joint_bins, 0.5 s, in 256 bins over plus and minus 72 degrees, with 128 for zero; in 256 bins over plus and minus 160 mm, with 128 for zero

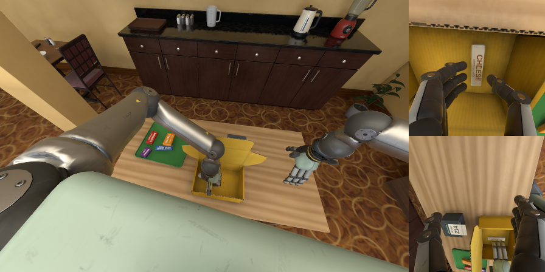R joints 87 63 -98 125 -77 -13 -35, 440 -283 237, 13 2 -99, -99 -10 -14, 126, tips 0 -75 145, 23 74 147, 0 74 147, -23 74 147. L joints 74 14 -119 110 -63 -29 99, 336 47 61, 5 0 -100, -10 100 -1, 35, tips 0 27 145, 23 -26 147, 0 -26 147, -23 -25 147. Torso joints 867. Base. Head 16 56. Camera 124 17 801, 53 15 -83, 27 -96 0

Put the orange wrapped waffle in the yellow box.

128 128 128 128 128 128 128 255 128 128 128 128 128 128 128 128 128 128 128 128 143 151 131 156 120 135 132 154 128 141 128 128 114 128 128 114 128 128 114 128 128 128 128 128 128 128
